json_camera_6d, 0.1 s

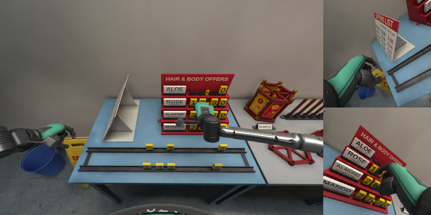R 165 39 635, 5 35 94, 13 -93 34, 5, tips 14 39 124, 21 82 126, 5 36 72, -10 40 66, -22 39 59. L -378 146 530, 0 70 72, 0 72 -70, 5, tips 15 -39 124, 21 -82 125, 6 -37 72, -10 -40 66, -22 -39 60. Base. Head 0 46. Camera 668, 0 -69 -72
{"right": {"position": [0.165, 0.039, 0.635], "rotation": [-0.991, -0.103, 0.087, 0.127, -0.931, 0.341], "gripper": 0.005, "thumb": [0.014, 0.039, 0.124], "index": [0.021, 0.082, 0.126], "middle": [0.005, 0.036, 0.072], "ring": [-0.010, 0.040, 0.066], "little": [-0.022, 0.039, 0.059]}, "left": {"position": [-0.378, 0.146, 0.530], "rotation": [1.000, 0.004, -0.002, -0.004, 0.716, -0.698], "gripper": 0.005, "thumb": [0.015, -0.039, 0.124], "index": [0.021, -0.082, 0.125], "middle": [0.006, -0.037, 0.072], "ring": [-0.010, -0.040, 0.066], "little": [-0.022, -0.039, 0.060]}, "base": [0.000, 0.000, 0.000], "head": [0.000, 0.799]}

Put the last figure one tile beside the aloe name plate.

{"right": {"position": [0.122, 0.077, 0.620], "rotation": [-0.992, -0.096, 0.086, 0.120, -0.932, 0.341], "gripper": 0.005, "thumb": [0.014, 0.039, 0.124], "index": [0.021, 0.082, 0.126], "middle": [0.005, 0.036, 0.072], "ring": [-0.010, 0.040, 0.065], "little": [-0.021, 0.039, 0.059]}, "left": {"position": [-0.378, 0.146, 0.530], "rotation": [1.000, 0.004, -0.002, -0.004, 0.716, -0.698], "gripper": 0.005, "thumb": [0.015, -0.039, 0.124], "index": [0.021, -0.082, 0.126], "middle": [0.006, -0.037, 0.072], "ring": [-0.010, -0.041, 0.065], "little": [-0.021, -0.039, 0.060]}, "base": [0.000, 0.000, 0.000], "head": [0.000, 0.799]}
